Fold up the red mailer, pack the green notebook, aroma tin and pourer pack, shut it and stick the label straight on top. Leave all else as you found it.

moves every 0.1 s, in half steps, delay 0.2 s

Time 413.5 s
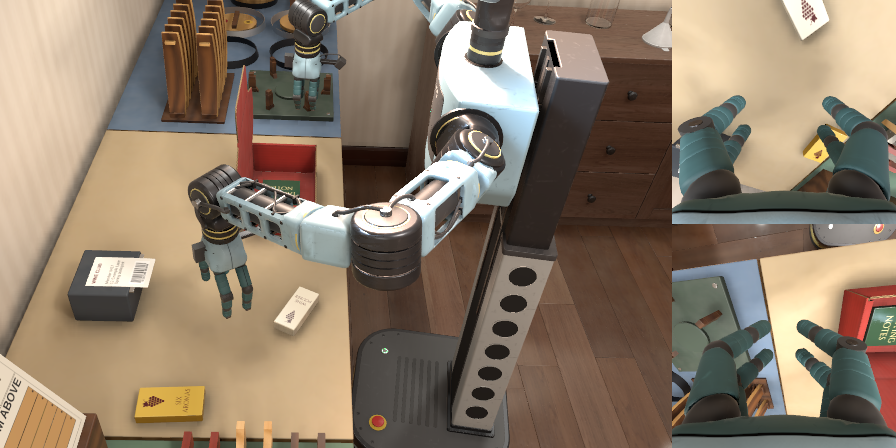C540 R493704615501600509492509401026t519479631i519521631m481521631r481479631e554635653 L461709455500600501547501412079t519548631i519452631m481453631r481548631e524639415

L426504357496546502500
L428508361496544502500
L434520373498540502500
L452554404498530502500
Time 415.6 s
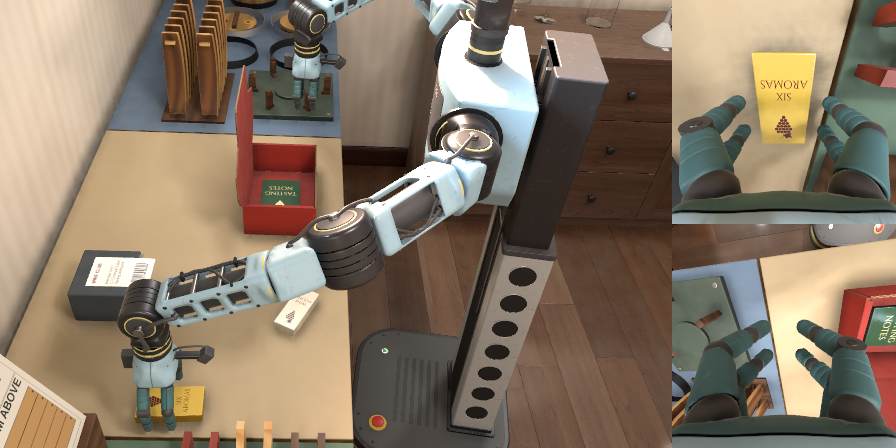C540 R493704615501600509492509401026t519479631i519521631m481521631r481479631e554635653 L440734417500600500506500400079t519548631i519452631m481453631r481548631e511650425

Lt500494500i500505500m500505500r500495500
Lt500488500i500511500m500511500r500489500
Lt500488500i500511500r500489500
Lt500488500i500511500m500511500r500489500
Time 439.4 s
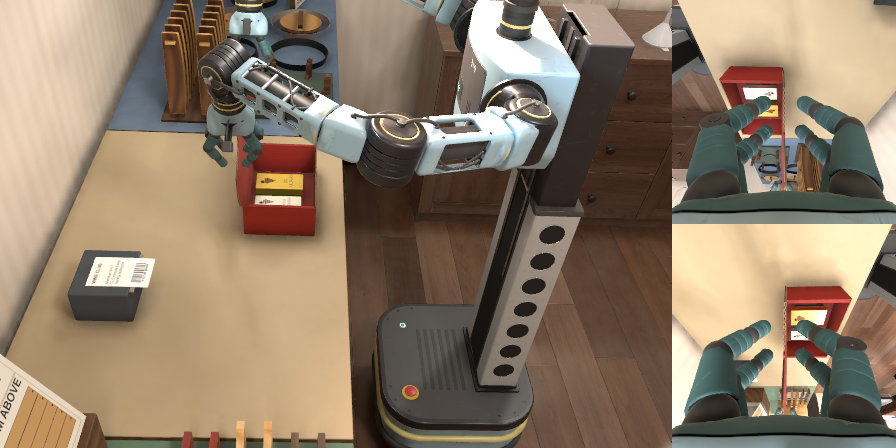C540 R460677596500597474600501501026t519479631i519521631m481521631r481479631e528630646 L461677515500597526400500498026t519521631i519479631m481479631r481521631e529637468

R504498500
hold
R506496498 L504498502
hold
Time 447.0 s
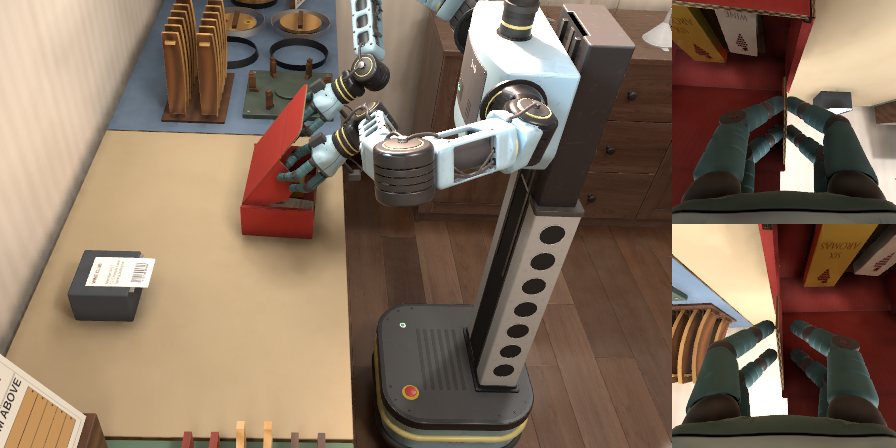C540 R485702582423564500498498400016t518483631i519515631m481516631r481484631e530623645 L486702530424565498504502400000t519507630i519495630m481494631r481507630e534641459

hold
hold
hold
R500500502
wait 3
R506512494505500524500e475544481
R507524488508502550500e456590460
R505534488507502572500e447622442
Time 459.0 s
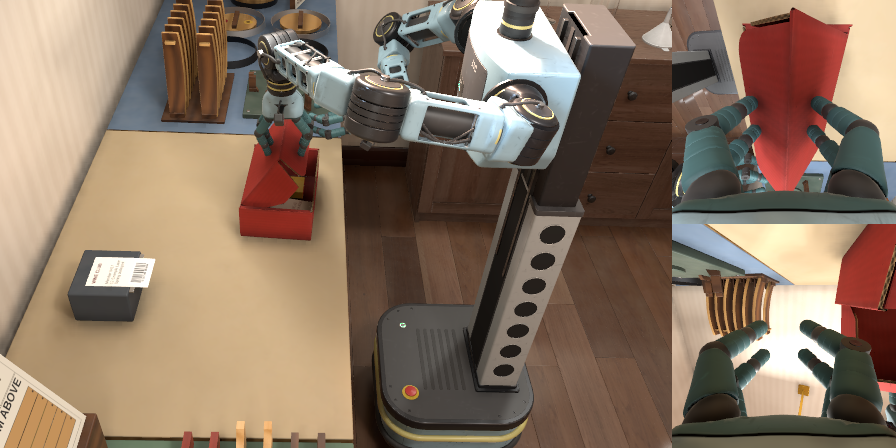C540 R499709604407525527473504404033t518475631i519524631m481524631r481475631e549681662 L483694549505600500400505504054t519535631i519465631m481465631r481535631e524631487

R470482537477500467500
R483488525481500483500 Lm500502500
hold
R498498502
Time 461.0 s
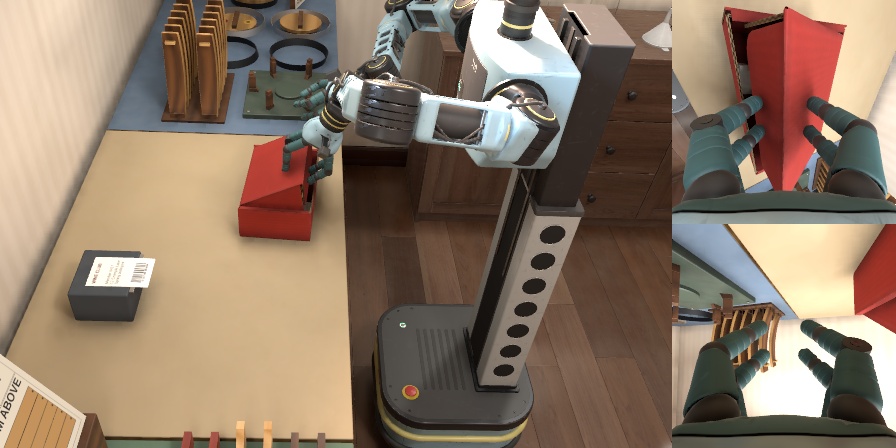C540 R492706612419554522474500404033t518475631i519525631m481525631r481475631e556670673 L491708548455589502411455504044t519531630i519470631m481470631r481531631e527627478

L502492500497500434500i500503500
L506500500499500436500m500504499
L510512500500500446500t500494500i500507499m500506499r500491499
L512520499500500456500m500507499
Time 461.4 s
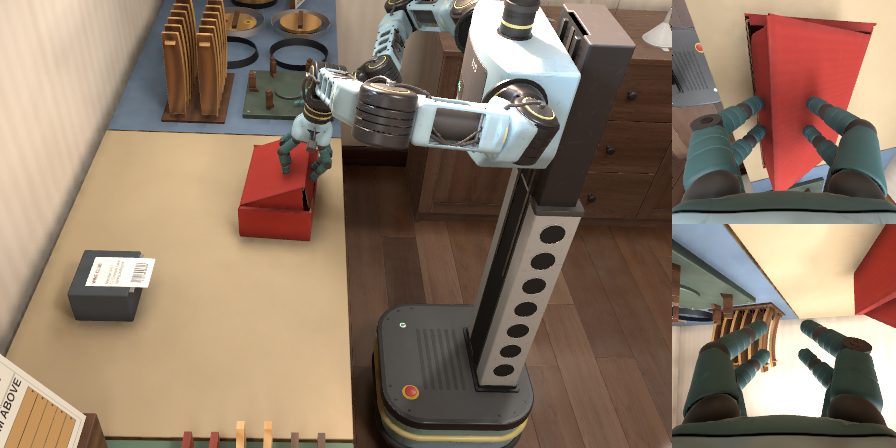C540 R492706612419554522474500404033t518475631i519525631m481525631r481475631e556670673 L492707548487599500401487504042t519531630i519472630m481472630r481530631e525631480

L512528499499500468500t500494500i500506499r500490499e489528522
L510530500499500478500t500496500i500504500m500504500r500494500
L506530498t500499500i500500501m500500501r500499500
L506528498t500502500i500496501m500497501r500503501
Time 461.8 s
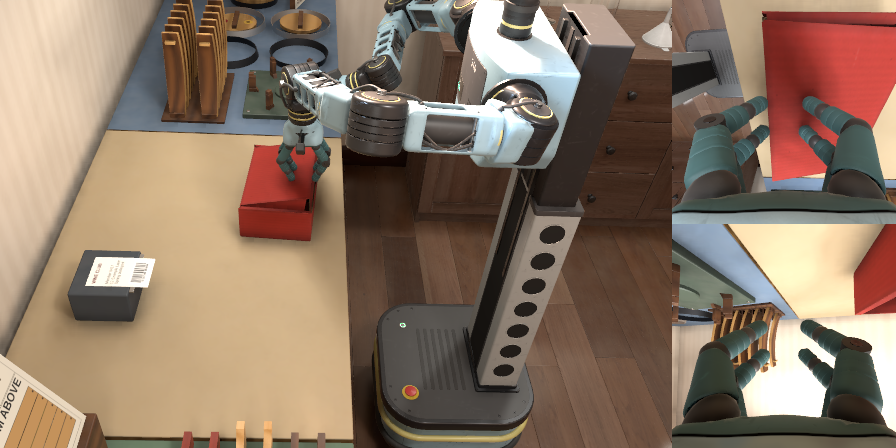C540 R492706612419554522474500404033t518475631i519525631m481525631r481475631e556670673 L494711548508600499400508504032t519526630i519478630m481477630r481523630e524636483

L506524498m500496501r500504501
L506524498t500503501i500496500m500496500r500505501
L504524498
L504524498i500498500r500505501
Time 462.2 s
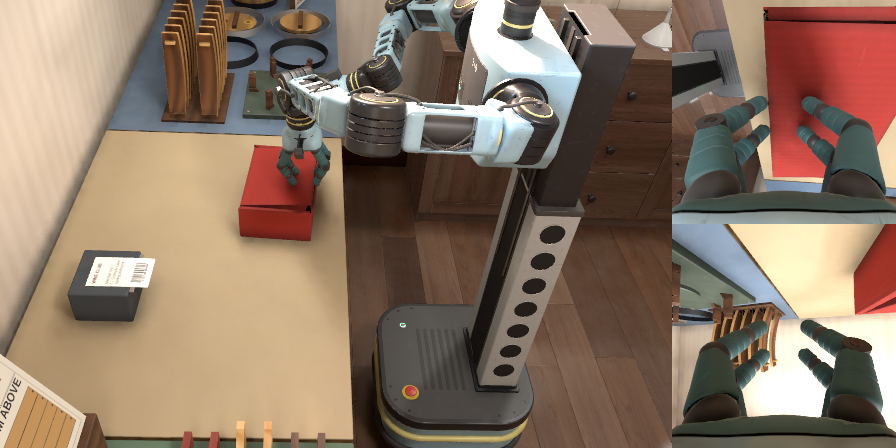C540 R493706612419554522474500404033t518475631i519525631m481525631r481475631e556670673 L494713548509600500400509504036t519526630i519474631m481474631r481523630e523637483

Lt500503501i500498500m500498500
hold
hold
hold
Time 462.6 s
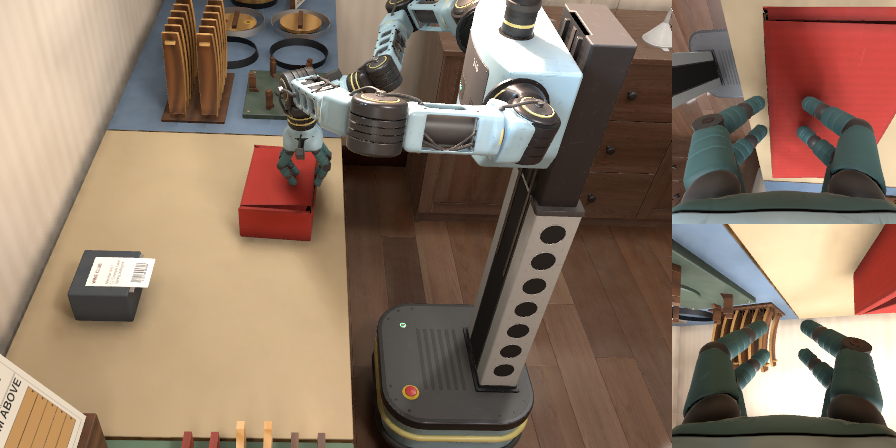C540 R493706612419554522474500404033t518475631i519525631m481525631r481475631e556670673 L494713548508600499400508504038t519526629i519472630m481472631r481523629e523637483

L504506498r500506502
L504490498
L504474498
L502466496
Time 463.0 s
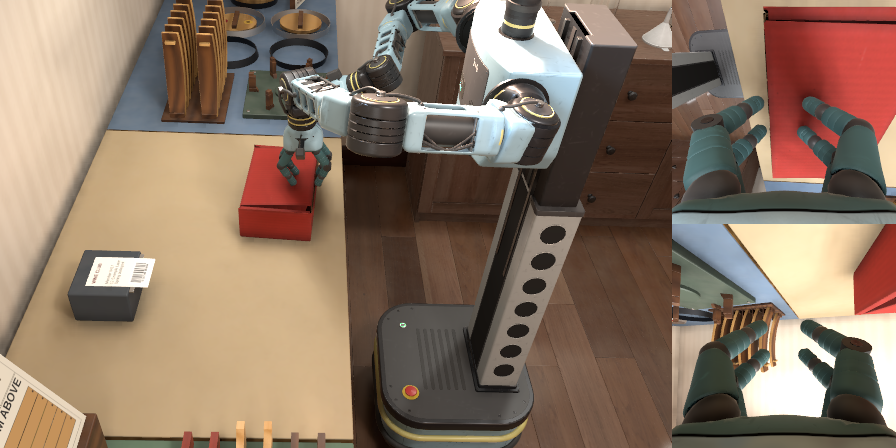C540 R493706612419554522474500404033t518475631i519525631m481525631r481475631e556670673 L495713548508600499400508504039t519527629i519472630m481472631r481524629e523637483

L500480494t500502501i500498501m500498501r500503501
L498504494500502498500m500498500
L498524494
L500530496e498510504
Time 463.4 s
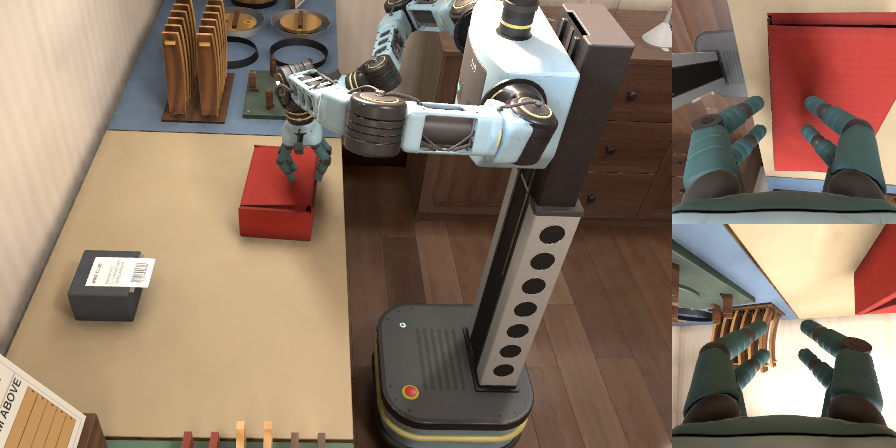C540 R492706612419554522474500404033t518475631i519525631m481525631r481475631e556670673 L494709548510599499401510504043t519530631i519471631m481471631r481529631e524636483

L502528498
L506526498
L508526498r500502500
hold
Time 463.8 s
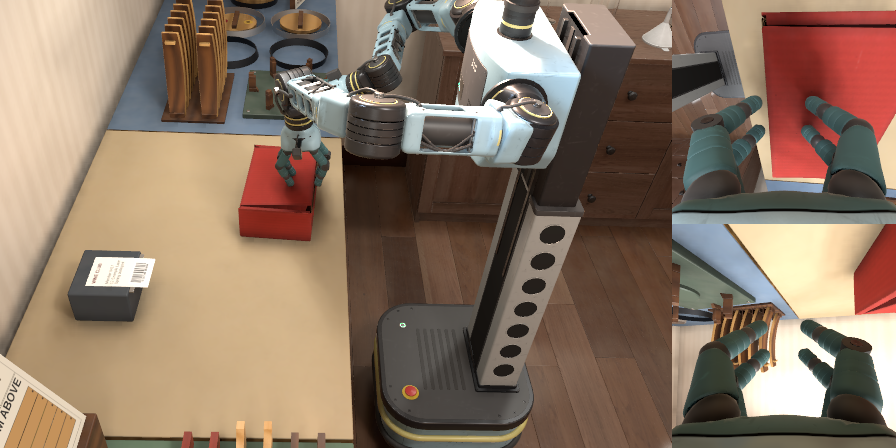C540 R492706612419554522474500404033t518475631i519525631m481525631r481475631e556670673 L494712548510600499401510505044t519530631i519470631m481470631r481529631e523637483

hold
Lr500502501
hold
Lr500503501
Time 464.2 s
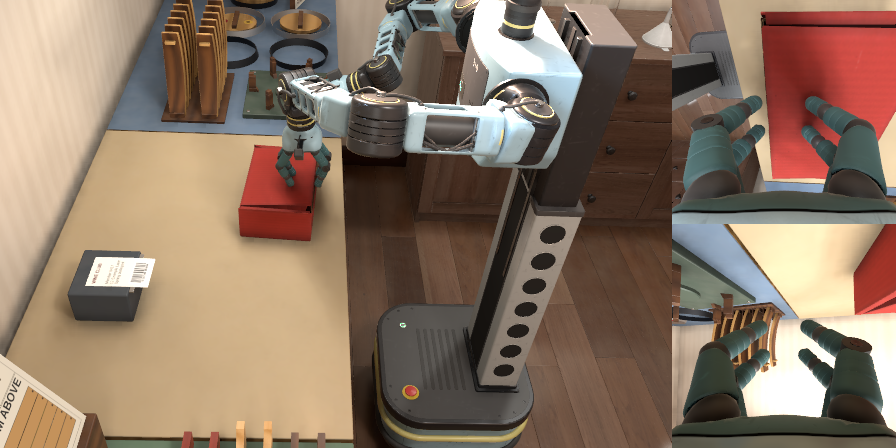C540 R493706612419554522474500404033t518475631i519525631m481525631r481475631e556670673 L494713548507600499400508505044t519530630i519470631m481470631r481529630e523637483

L506514498r500503502
L510496498r500504502
L520484497
L538478496
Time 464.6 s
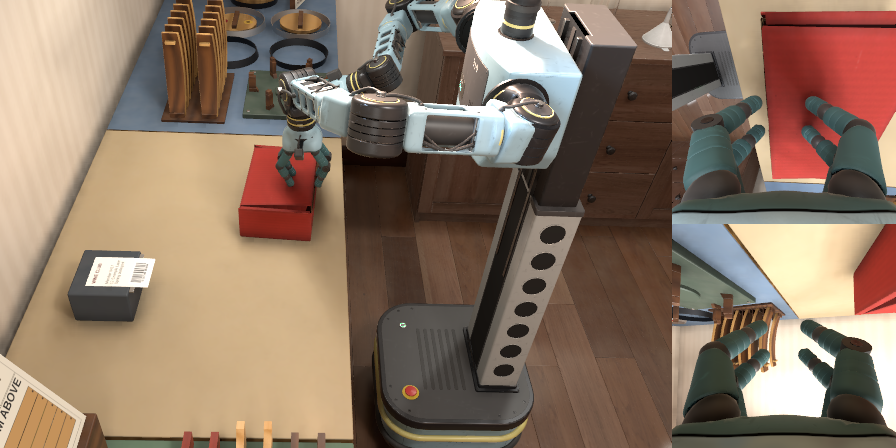C540 R492706612419554522474500404033t518475631i519525631m481525631r481475631e556670673 L494713548508600499400508505045t519531631i519470631m481470631r481530631e524637483

L548482496r500501501
L546494496r500498500
L534510497r500498499
L520520497r500498499e500502498
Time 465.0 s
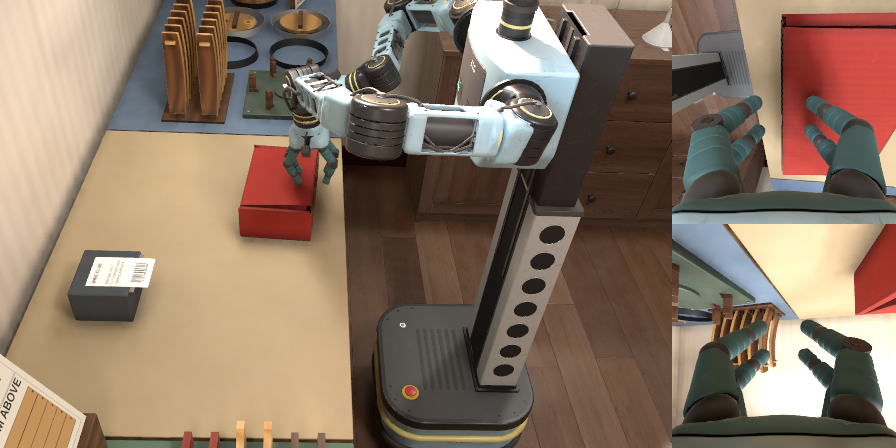C540 R492706612419554522474500404033t518475631i519525631m481525631r481475631e556670673 L499710547510599499401510505045t519531631i519470631m481470631r481533632e524636481

L510524498
L508528498r500499500
L508530498
hold
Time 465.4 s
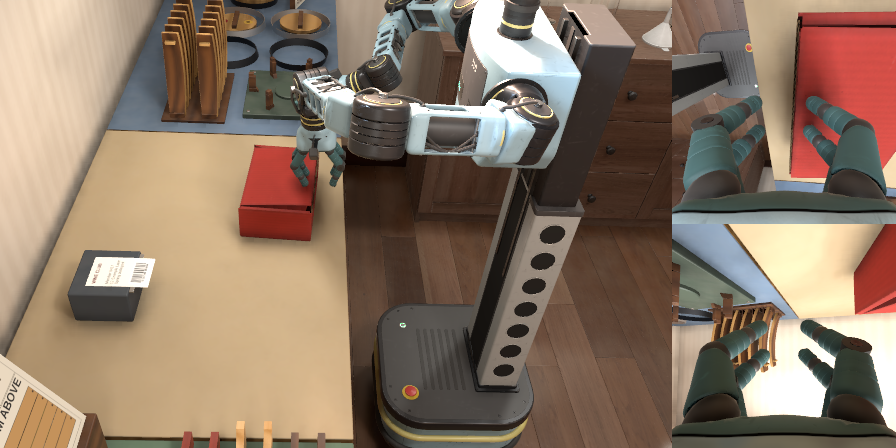C540 R492706612419554522474500404033t518475631i519525631m481525631r481475631e556670673 L502712547509600499401509505045t519530631i519470631m481470631r481531631e525635480

hold
Lt500499501
Lr500499501
Lr500499501
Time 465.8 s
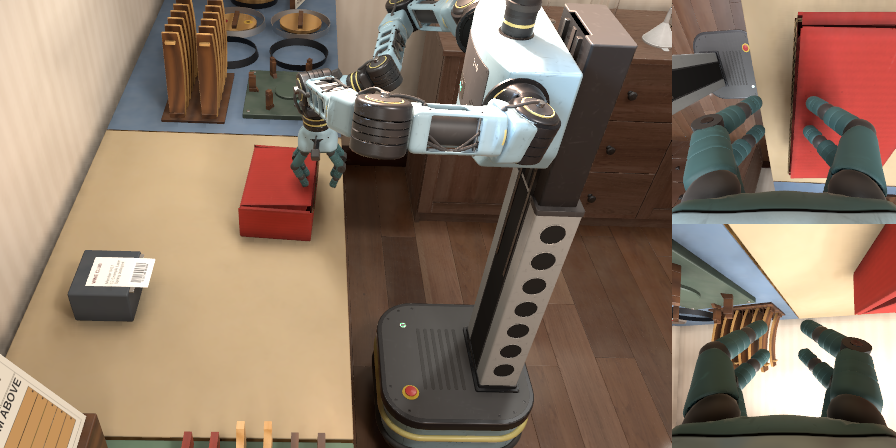C540 R493706612419554522474500404033t518475631i519525631m481525631r481475631e556670673 L502712547507600499400507505044t519530630i519470631m481470631r481531630e525635480

hold
hold
Lr500499502
hold
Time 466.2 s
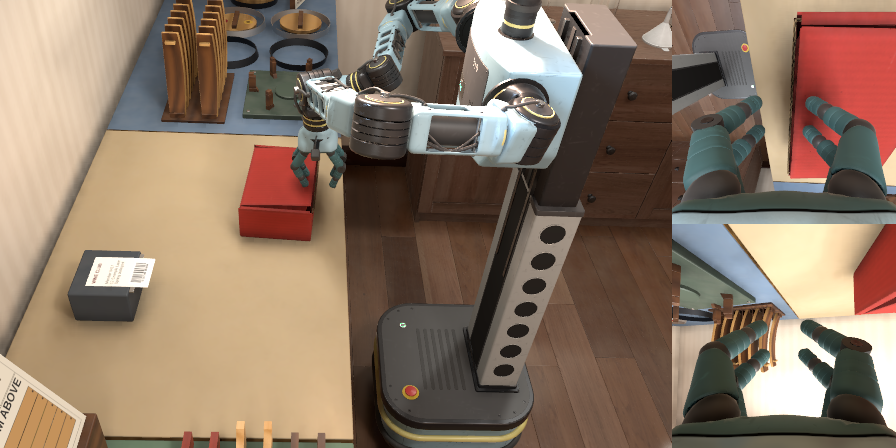C540 R493706612419554522474500404033t518475631i519525631m481525631r481475631e556670673 L502713547507600499400507505044t519530630i519470631m481470631r481530630e525635480

Lt500500501
hold
L506496498t500500499
L504468498t500500499
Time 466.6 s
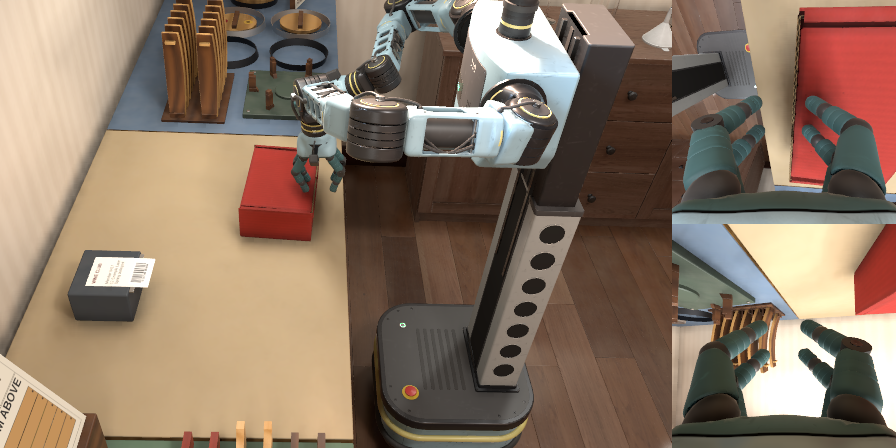C540 R492706612419554522474500404033t518475631i519525631m481525631r481475631e556670673 L502715547510599499401510505044t519530632i519470631m481470631r481530632e524637480

L498438494500500502500t500494499i500505499m500504500r500493499
L473436469501498518500t500495500i500506500r500492499
L445456436502498536500t500495500m500505500e530462443
L422478409502498552500t500495500i500505500m500505500r500495499
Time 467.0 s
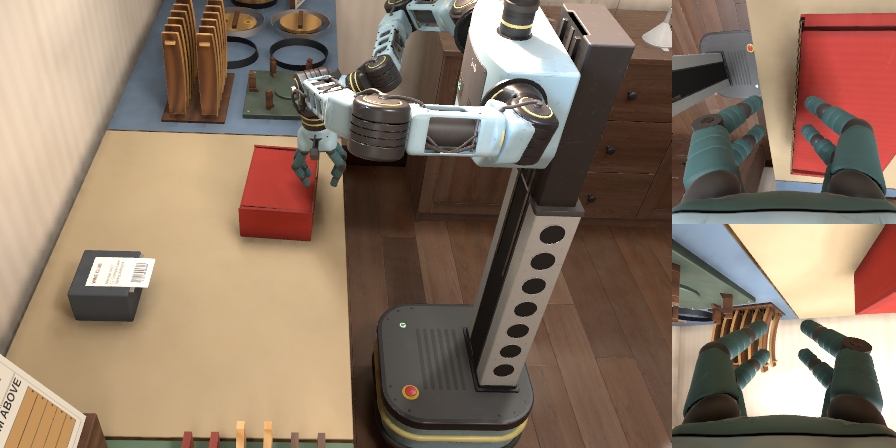C540 R492706612419554522474500404033t518475631i519525631m481525631r481475631e556670673 L502709546508600499400508505038t519526631i519472631m481472631r481526632e525634478

L409490394501498560500i500505500m500504500
L405494390501498562500m500504500
L405496390501498564500t500497499i500506498m500505499r500494498
L405500392501498564500t500499500i500501500m500502500r500499500
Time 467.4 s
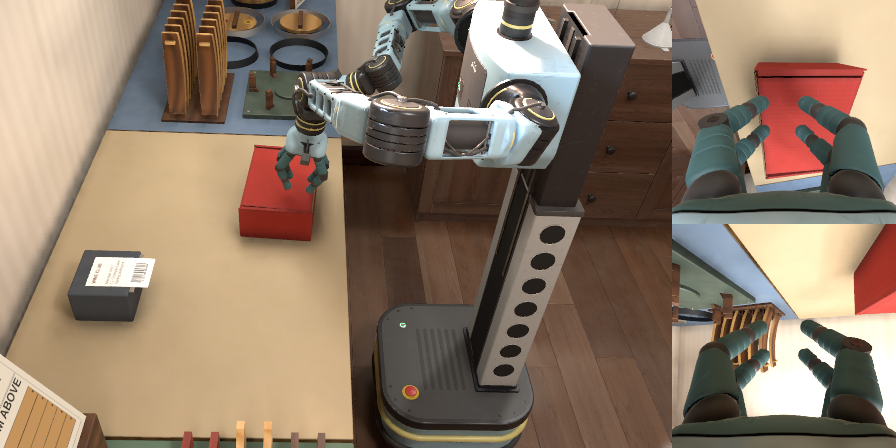C540 R492706612419554522474500404033t518475631i519525631m481525631r481475631e556670673 L487706531478598500402478503027t519522631i519478631m481477631r481521631e532630465

L405506392501498564500r500501500e547520432
L405514392501498564500e542530442
L403520392501498564500r500502501
L405526394501498564500
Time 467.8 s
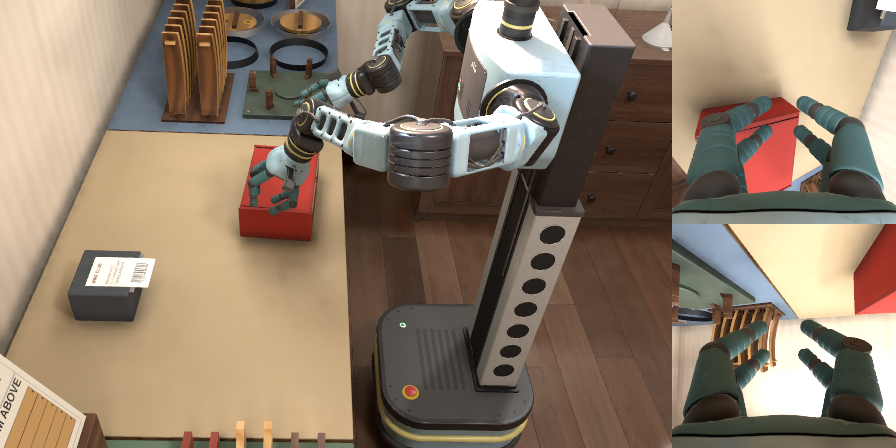C540 R492706612419554522474500404033t518475631i519525631m481525631r481475631e556670673 L471707513447584500416447502025t519521631i519479631m481479631r481520631e540633454

L405528394501498564500
L405532392501496564500
L405532392501498564500
L405534390501498564500
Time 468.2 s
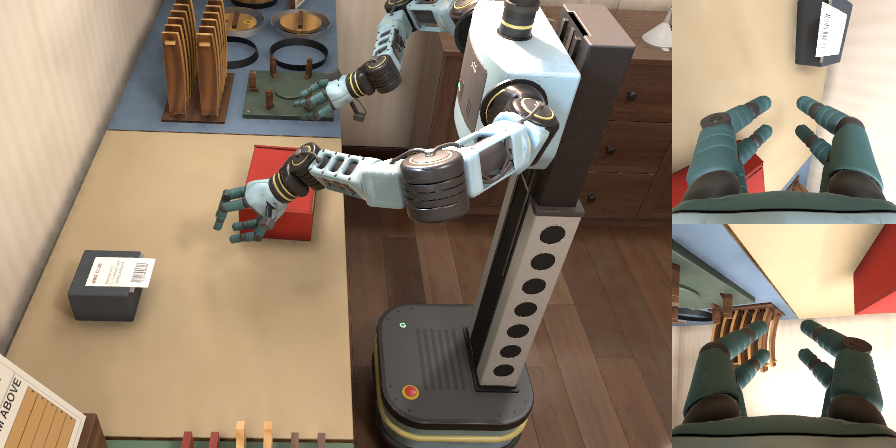C540 R492706612419554522474500404033t518475631i519525631m481525631r481475631e556670673 L456710498424565500435424500025t519521631i519479631m481479631r481521631e544639448

L409534396499498562500
L437528421500498546500
L466518455499500528500
hold
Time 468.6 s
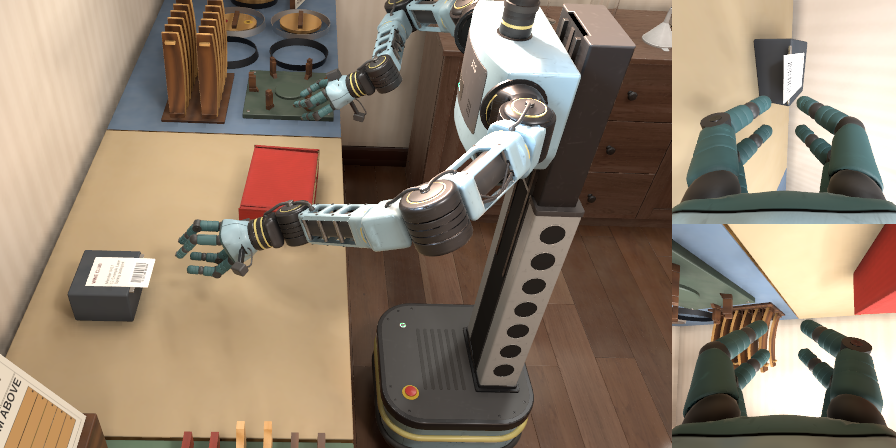C540 R492706612419554522474500404033t518475631i519525631m481525631r481475631e556670673 L440714481407536498464407499025t519521631i519479631m481479631r481521631e546652446

hold
hold
hold
hold
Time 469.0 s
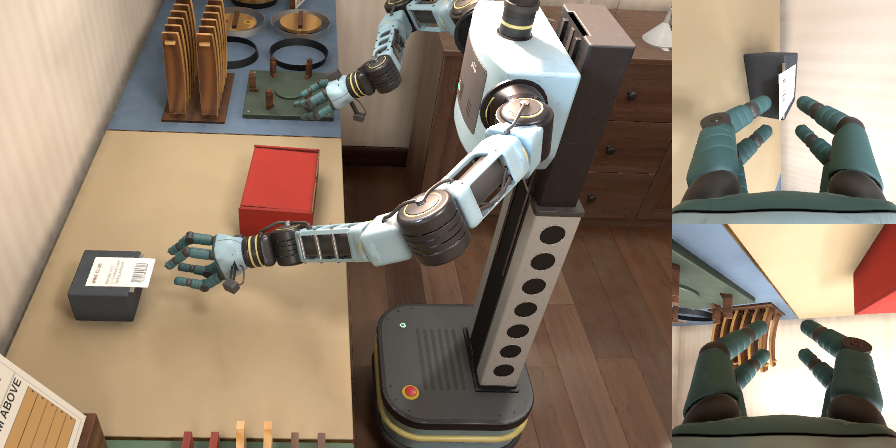C540 R492706612419554522474500404033t518475631i519525631m481525631r481475631e556670673 L437715478404528498472404500025t519521631i519479631m481479631r481521631e546658447

hold
L476516499500500510500t500498500i500502500m500502500r500498500
L450532498501500518500t500497499i500506498m500505499r500494498
L438536499499500518500t500499500i500502500m500502500r500498500
L442528499499500514500t500496499i500507498m500506499r500493498e458540558
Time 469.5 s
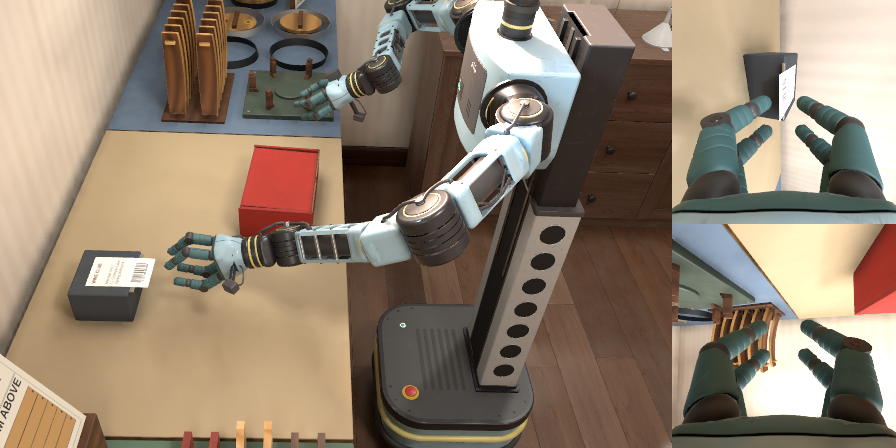C540 R492706612419554522474500404033t518475631i519525631m481525631r481475631e556670673 L436716478404526498474404499025t519520631i519479631m481479631r481521631e546659448

L450514500t500501501i500499501m500500501r500501501
L458506500m500499501
L472500499500498502500t500502501r500503501
hold
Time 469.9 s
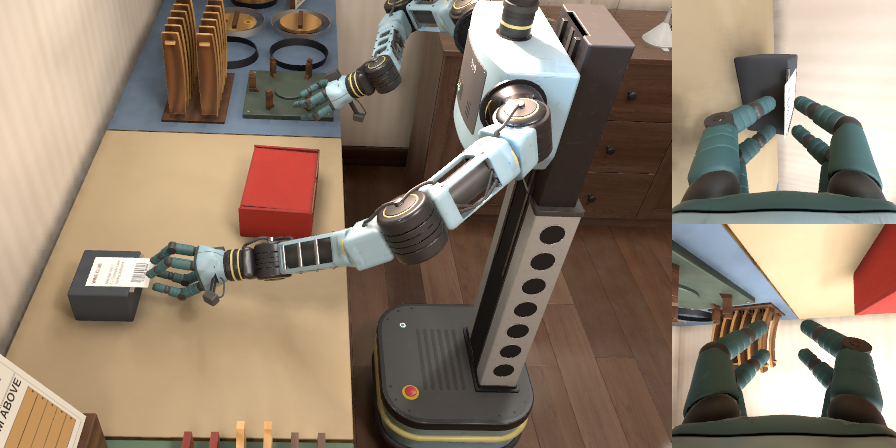C540 R492706612419554522474500404033t518475631i519525631m481525631r481475631e556670673 L426721477402518499482402500017t519517630i519484630m481483630r481516630e539666456

L496498500
Lt500494500i500505500m500505500r500495500
hold
Lt500494500i500505500m500506500r500495500
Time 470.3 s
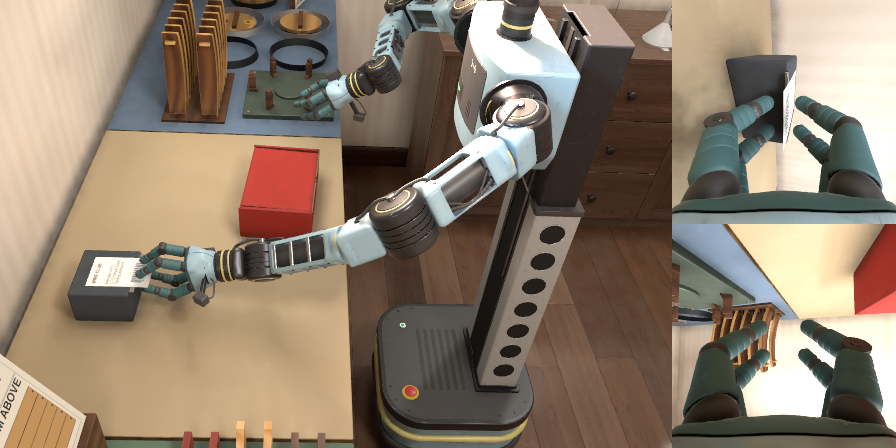C540 R492706612419554522474500404033t518475631i519525631m481525631r481475631e556670673 L423721477402518498482402500021t519519631i519482631m481481631r481519631e537667459

Lt500494500i500505500m500505500r500495500
Lt500494500i500505500m500505500r500495500
Lt500494500i500505500m500505500r500495500
Lt500494500i500505500m500505500r500495500
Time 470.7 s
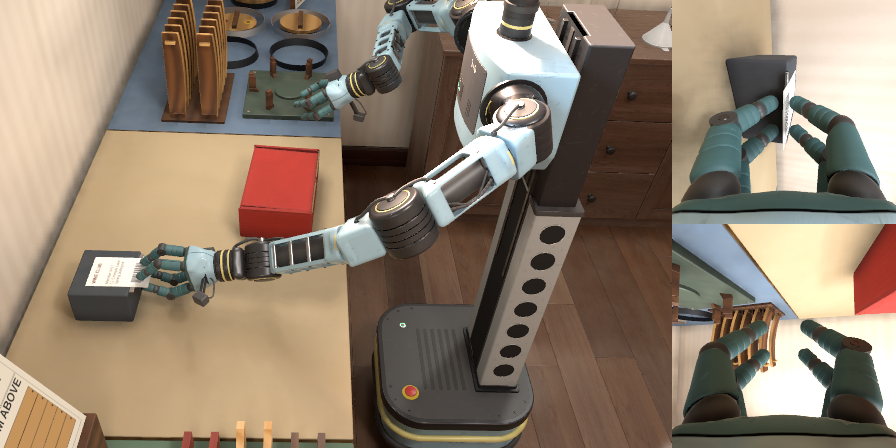C540 R492706612419554522474500404033t518475631i519525631m481525631r481475631e556670673 L423721477402517498483402500009t519512631i519487631m481487631r481514631e537667460

Lt500499500i500505500m500505500r500495500
Lt500500499i500505500m500505500r500495500
Lt500495497i500505497m500505497r500495497
Lt500489495i500511494m500511494r500488494
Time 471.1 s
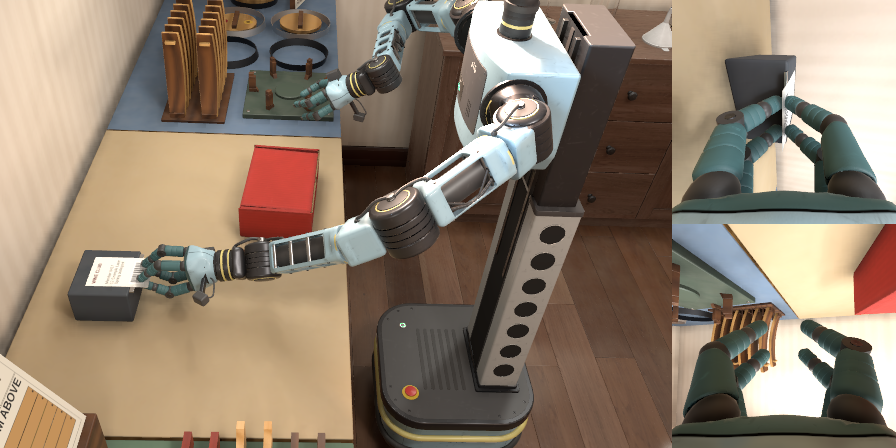C540 R492706612419554522474500404033t518475631i519525631m481525631r481475631e556670673 L423721477402517498483402500000t519508632i519492631m481492631r481508631e537667459

Lt500485493i500517490m500517490r500481489
Lr500482490
hold
Lr500484491
L508498500t500488494
L516496501
L524494501
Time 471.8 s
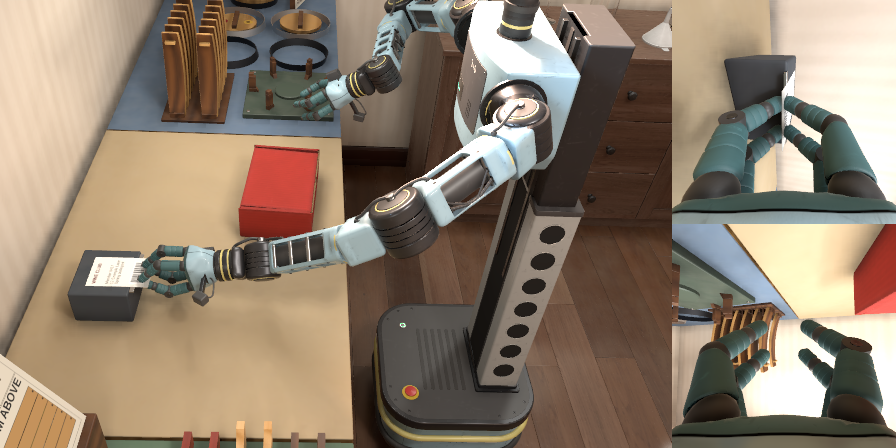C540 R492706612419554522474500404033t518475631i519525631m481525631r481475631e556670673 L422721477402517498483402500000t519506631i519494630m481494630r481506630e537667460

L530492501
L538488500
L536480500
L528478501
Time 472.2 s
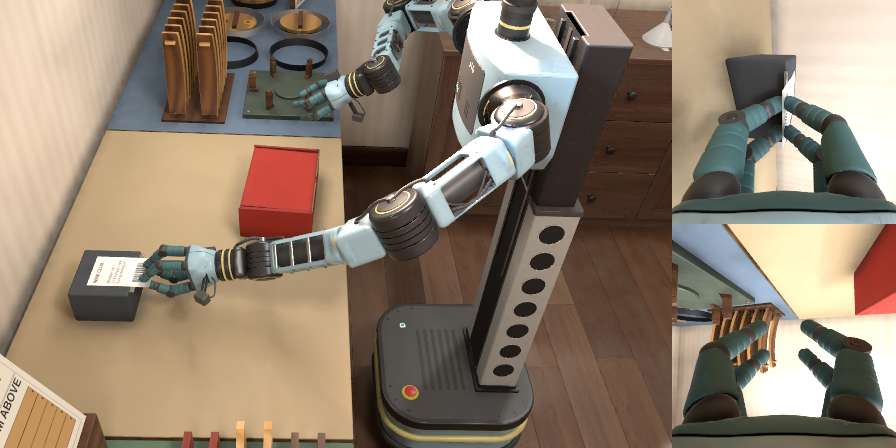C540 R492706612419554522474500404033t518475631i519525631m481525631r481475631e556670673 L424721477402518498482402500000t519506631i519494630m481494630r481506630e538666457

L526472501
L526464501
L526454501
L522444499
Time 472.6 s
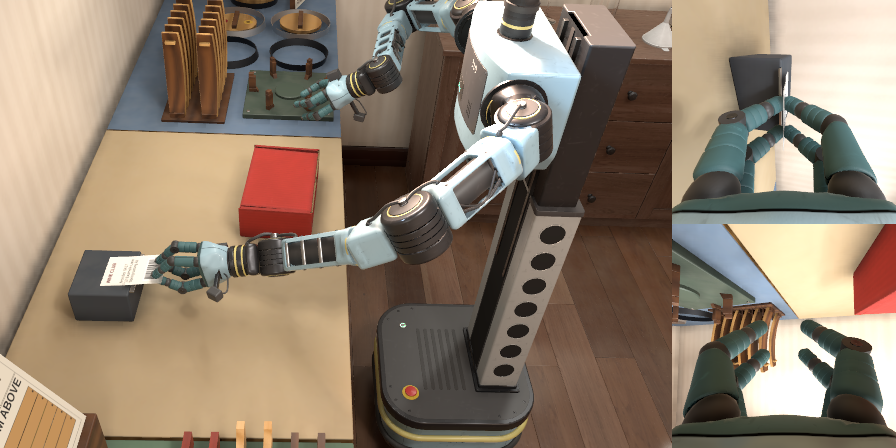C540 R492706612419554522474500404033t518475631i519525631m481525631r481475631e556670673 L429717477402518498482402500000t519506630i519494630m481494630r481506630e541664453

L514434501
L525440521500502500500
L548460556
L574478587500504500500e510486490
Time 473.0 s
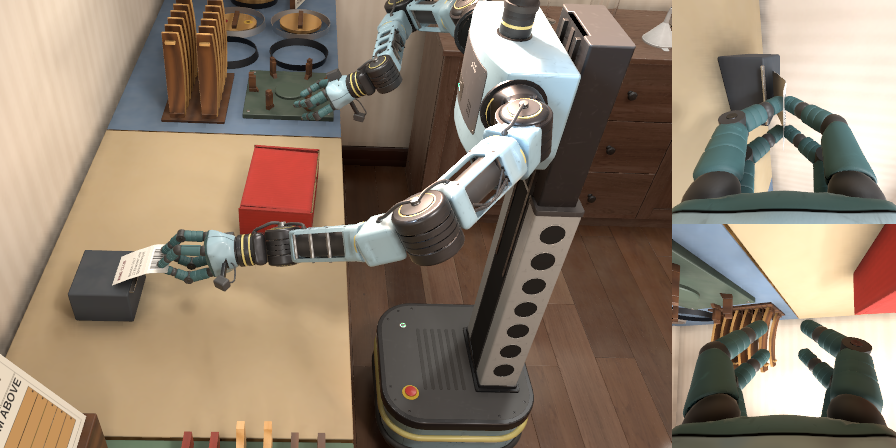C540 R492706612419554522474500404033t518475631i519525631m481525631r481475631e556670673 L433708477402518498482402500000t519506630i519494630m481494630r481506630e546658447

L587490606e502496498
L593496614e492500506
L595500616500504502500
L595500616
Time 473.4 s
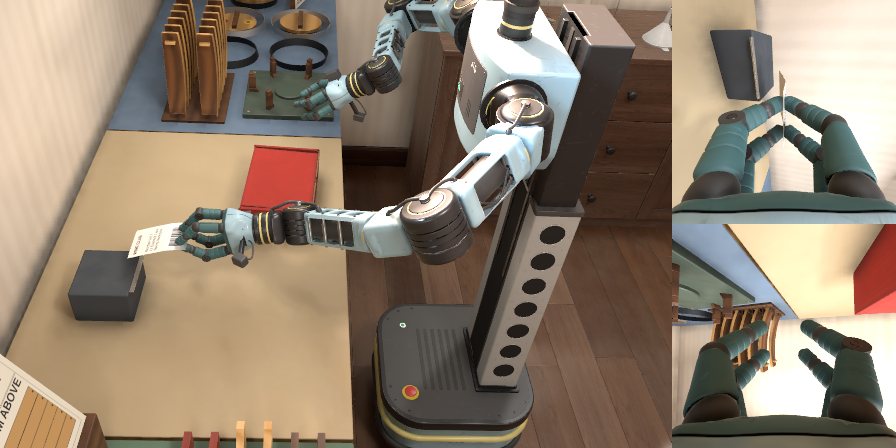C540 R492706612419554522474500404033t518475631i519525631m481525631r481475631e556670673 L442704488402518499482402500000t519506630i519494630m481494630r481506630e547656446

L597500616500504500500
L597498618500504500500
L597500618e462526544
L595500618e456530554
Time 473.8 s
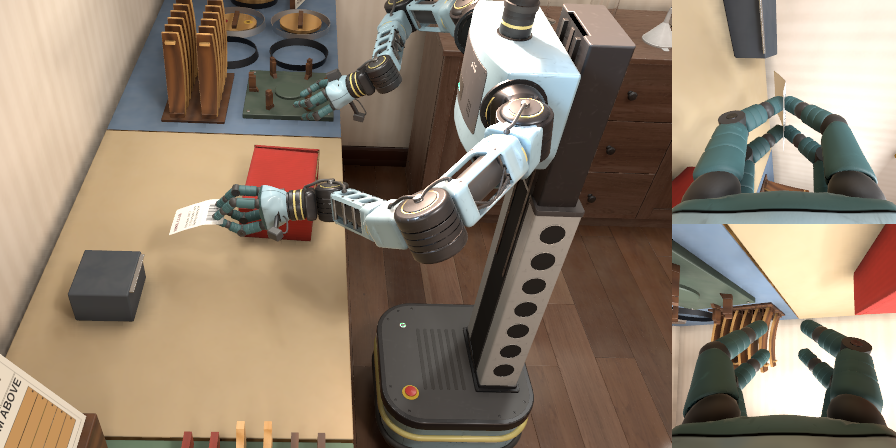C540 R492706612419554522474500404033t518475631i519525631m481525631r481475631e556670673 L456704507402518500482402500000t519506630i519494630m481494630r481506630e545658448

L595500618500504502500e453536568
L595500618e453540576
L597500618500504500500
L597498616
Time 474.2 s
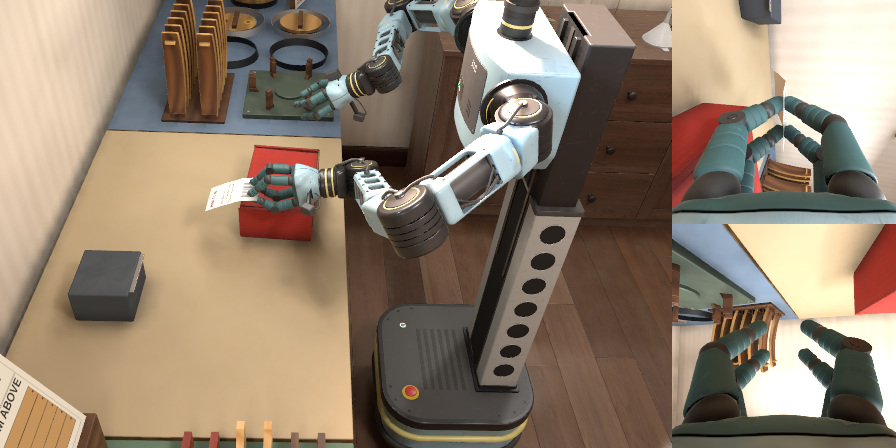C540 R492706612419554522474500404033t518475631i519525631m481525631r481475631e556670673 L473704528402518502482402501000t519506630i519494630m481495630r481506630e536665459

L597498616500504500500
L580498597
L553498562
hold
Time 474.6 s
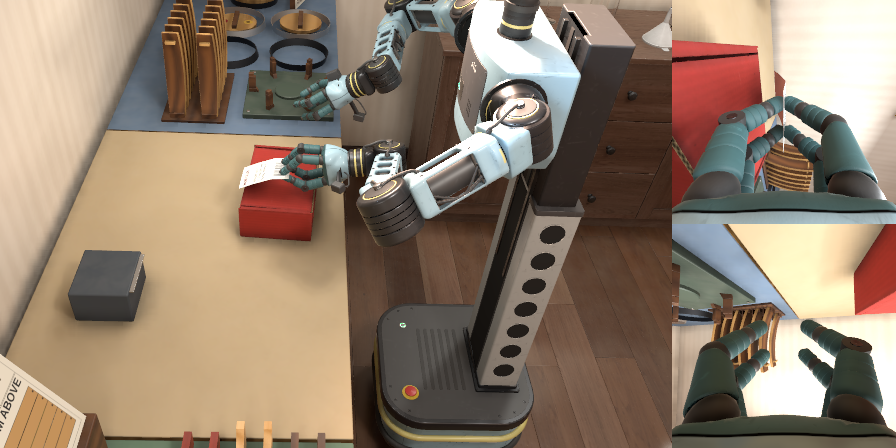C540 R492706612419554522474500404033t518475631i519525631m481525631r481475631e556670673 L487704545402518504482402501000t519506630i519494630m481495630r481506630e532671471

hold
hold
hold
hold
